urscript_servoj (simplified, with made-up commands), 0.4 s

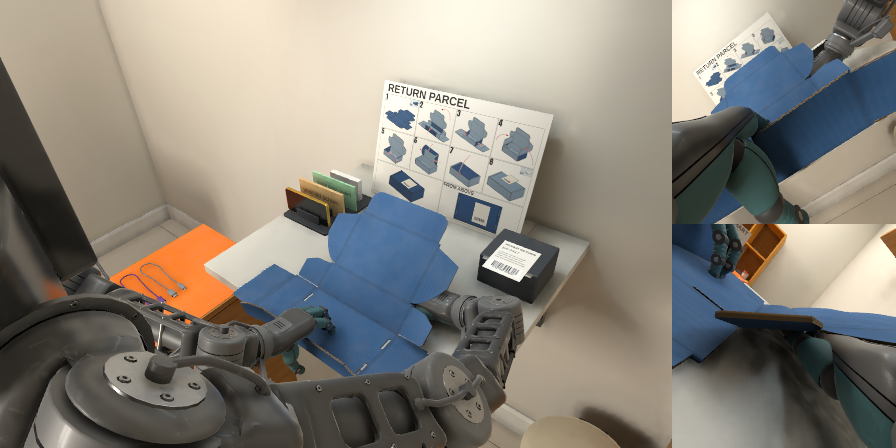R joints 48 14 -55 32 123 -62 -111, 612 -68 779, 12 46 -88, 3 89 46, 29, tips 56 104 74, 27 143 97, 4 153 102, -18 145 98. L joints 19 27 -77 113 -35 -79 84, 405 15 816, 38 -1 -92, -92 0 -38, 75, tips 15 -3 125, 21 -93 125, 3 -94 122, -12 -91 122. Torso joints 393. Base. Camera 30 -448 1525, 58 57 -58, 66 -74 -8
right: servoj([0.8355, 0.2438, -0.9669, 0.5522, 2.1497, -1.0866, -1.9368])
right: rq_move(177)
right: set_thumb([0.056, 0.104, 0.074])
right: set_index([0.027, 0.143, 0.097])
right: set_middle([0.004, 0.153, 0.102])
right: set_ring([-0.018, 0.145, 0.098])
left: servoj([0.3261, 0.4762, -1.3402, 1.9698, -0.6047, -1.3785, 1.4574])
left: rq_move(55)
left: set_thumb([0.015, -0.003, 0.125])
left: set_index([0.021, -0.093, 0.125])
left: set_middle([0.003, -0.094, 0.122])
left: set_ring([-0.012, -0.091, 0.122])
set_torso([0.393])
set_base([0.000, 0.000, 0.0000])

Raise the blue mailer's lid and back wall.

right: servoj([0.8261, 0.3182, -1.0156, 0.6876, 2.1764, -1.0440, -1.8738])
right: set_thumb([0.056, 0.104, 0.075])
right: set_index([0.027, 0.143, 0.096])
right: set_ring([-0.018, 0.145, 0.097])
left: servoj([0.3282, 0.4706, -1.3322, 1.9430, -0.5504, -1.3616, 1.4452])
left: rq_move(63)
left: set_index([0.021, -0.089, 0.126])
left: set_middle([0.005, -0.091, 0.127])
left: set_ring([-0.012, -0.092, 0.122])
set_torso([0.391])
set_base([0.000, 0.000, -0.0002])
